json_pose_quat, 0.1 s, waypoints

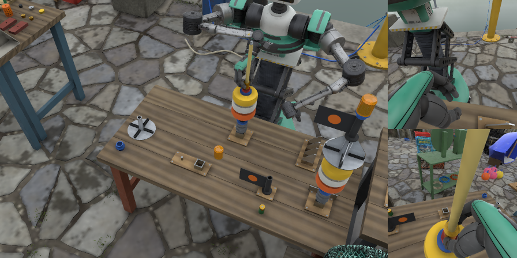R 462 -3 379, 30 36 -88, 77 -64 0, 19, tips 14 29 124, 24 62 125, 7 65 125, -10 43 56, -22 42 51. L 370 256 185, -22 41 -89, 87 48 1, 18, tips 15 -30 124, 23 -63 125, 6 -64 125, -10 -40 66, -21 -39 60. Base. Camera 1692 352 1523, -58 -30 -76, -44 90 -2
{"right": {"position": [0.462, -0.003, 0.379], "rotation": [0.103, -0.878, -0.414, -0.218], "gripper": 0.019, "thumb": [0.014, 0.029, 0.124], "index": [0.024, 0.062, 0.125], "middle": [0.007, 0.065, 0.125], "ring": [-0.010, 0.043, 0.056], "little": [-0.022, 0.042, 0.051]}, "left": {"position": [0.370, 0.256, 0.185], "rotation": [0.204, -0.492, -0.837, -0.123], "gripper": 0.018, "thumb": [0.015, -0.030, 0.124], "index": [0.023, -0.063, 0.125], "middle": [0.006, -0.064, 0.125], "ring": [-0.010, -0.040, 0.066], "little": [-0.021, -0.039, 0.060]}, "base": [0.000, 0.000, 0.000]}

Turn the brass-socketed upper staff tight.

{"right": {"position": [0.461, -0.002, 0.379], "rotation": [0.074, -0.923, -0.301, -0.227], "gripper": 0.006, "thumb": [0.014, 0.028, 0.124], "index": [0.024, 0.063, 0.125], "middle": [0.007, 0.066, 0.125]}, "left": {"position": [0.370, 0.256, 0.186]}, "base": [0.000, 0.000, 0.001]}
